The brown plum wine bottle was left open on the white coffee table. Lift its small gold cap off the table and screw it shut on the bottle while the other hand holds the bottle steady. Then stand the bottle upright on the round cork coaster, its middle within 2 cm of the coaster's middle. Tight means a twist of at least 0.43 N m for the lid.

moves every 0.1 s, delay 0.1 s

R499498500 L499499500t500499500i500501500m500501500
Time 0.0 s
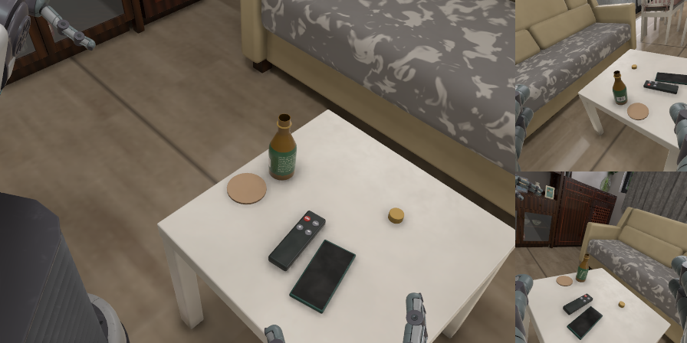C548 R521623307499507600594467503126t500425646i512574647m488574647e436662242 L426625462594534498489525404126t500575645i512426647m488426647e363667394

Rt500506500i500494500m500494500 L507502502500500502500t500494500i500506500m500506500
Rt500512500i500489500m500489500 L519507504501501504500t500488500i500512500m500512500
Ri500489500m500489500 L535512506501501508500t500488500i500512500m500512500
Rt500510499i500490499m500490499 L548517509501501511500t500490500i500511500m500511500
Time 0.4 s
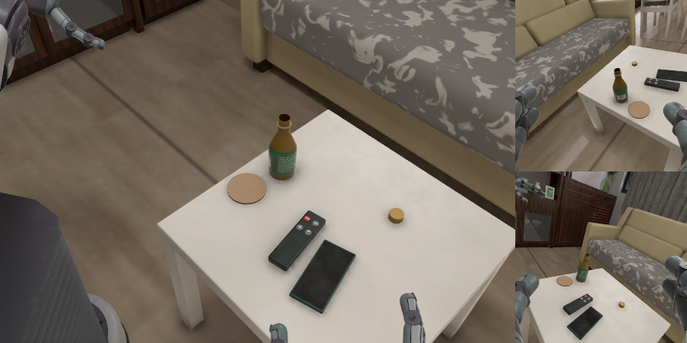C548 R521623307499507600594467503115t500433646i512565647m488565647e436662241 L431627463592538497487525404115t500567646i512435647m488435647e363667396

Rt500507500i500489500m500489500 L557521509501502513500t500493500i500511500m500511500e505503539
Rt500506500i500489500m500489500 L559523507501502513500t500495500i500511500m500511500e509503544
R499499500t500505500i500488500m500488500 L561523505502501513500t500495500i500511500m500511500e512501548
Rt500506500i500489500m500489500 L561524503502501513500t500494500i500511500m500511500e516499551
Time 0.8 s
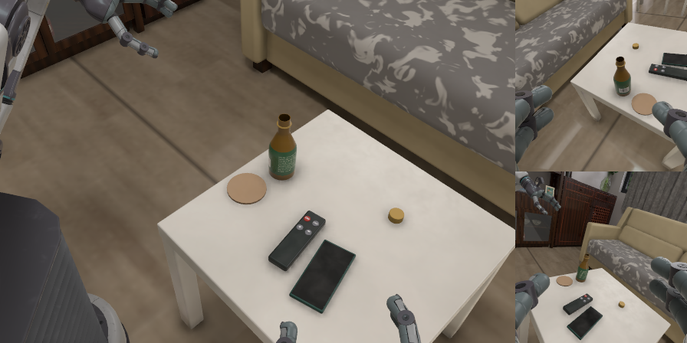C548 R521623307499507600594467503093t500442646i512553647m488553647e436662241 L455637466584555495479523405093t500558646i512448647m488448647e365669411

Rt500507500i500489500m500489500 L561523500501502513500t500493500i500511500m500511500e522497553
R499498500t500508500i500495500m500495500 L561523498501502513500t500492500i500504500m500504500e529495551
Rt500509500i500495500m500495500 L562524495501502512500t500491500i500505500m500505500e535494549
Rt500509500i500496500m500496500 L561525492501502512500t500491500i500504500m500504500e540494544
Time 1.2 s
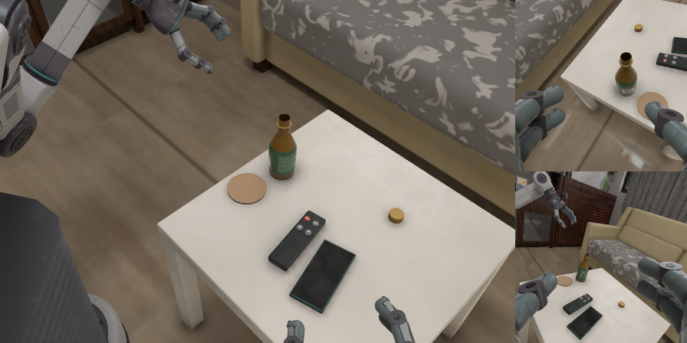C548 R521622307499507600594467503075t500450646i512542647m488542647e436662241 L482648465572570494472520406075t500550646i512458647m488458647e374668432

Rt500504500i500500499m500500499 L559525488501501511500t500496500i500500499m500500499e544494538
Rt500505499i500493499m500493499 L559523484501501510500t500495499i500507499m500507499e548492532
Rt500501500i500499500m500499500 L558524481501502509500t500499500i500501500m500501500e550492525
Rt500504499i500496500m500496500 L556523477501502509500t500497499i500503500m500503500e552493517
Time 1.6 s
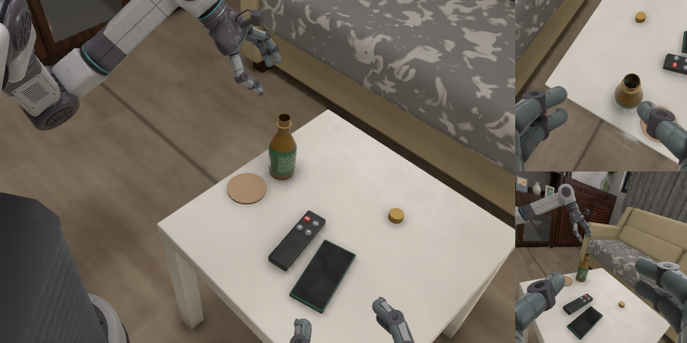C548 R522623307499507600594467503063t500458645i512538646m488538646e436662241 L507660459559580493466516407063t500542646i512462646m488462646e392665448

Rt500516498i500490499m500490499 L555524472500501508500t500486498i500509499m500509499e554495509
Rt500502500i500501500m500501500 L553524469500501507500t500498500i500499500m500499500e553496501
L551524466500501506500e552498493
L550523464500502506500e553498486
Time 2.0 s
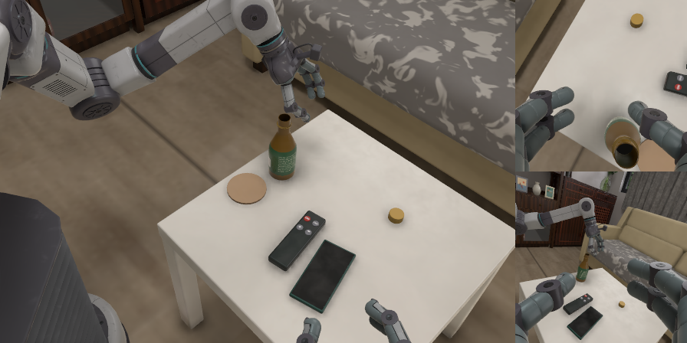C548 R521623307499507600594467503051t500465645i512534646m488534646e436662241 L530671447549587492462513408053t500535645i512466646m488466646e414662452

L550524462500502506500e552494486
L549525462500501506500e550488489
L549527463500501506500e550482490
L547530465499502506500e551481485
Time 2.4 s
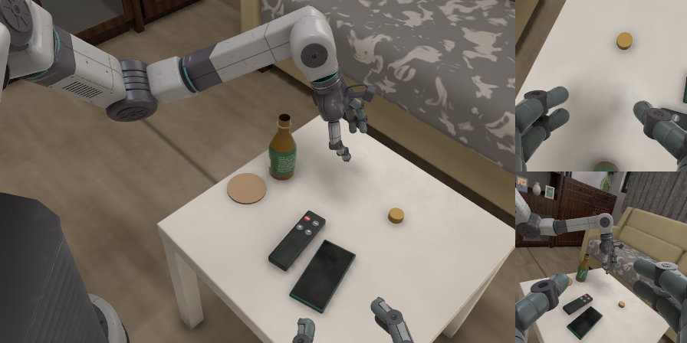C548 R521623307499507600594467503060t500461645i512538646m488538646e436662241 L550682431540591491459509409061t500540646i512462646m488462646e435659448

L544532468499502506500e549479482
L538533471500502506500e546478481
L527527480500501505500e536481483
L516522487499501504500
